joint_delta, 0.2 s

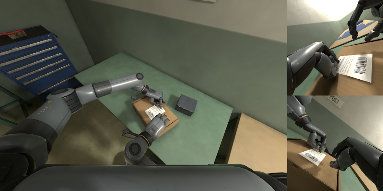R joints -19 9 -63 111 -88 -100 94, 344 -84 133, 52 -38 -77, 51 -59 63, 22, tips 17 27 124, 25 66 125, 6 65 124, -14 66 121. L joints 59 32 -68 82 132 -53 -71, 461 -110 95, -27 -40 -88, 21 86 -46, 0, tips 24 -44 81, 24 -50 125, 6 -44 75, -13 -40 67. Torso joints 692. Base. Head 0 52. Camera 124 1 640, 62 0 -79, 0 -100 0

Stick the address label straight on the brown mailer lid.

R489528513539530522477501t501500500i500500500m500500500r500500500 L499496497495497501499500t500500500i500496501m500500500r500500500 B500500500
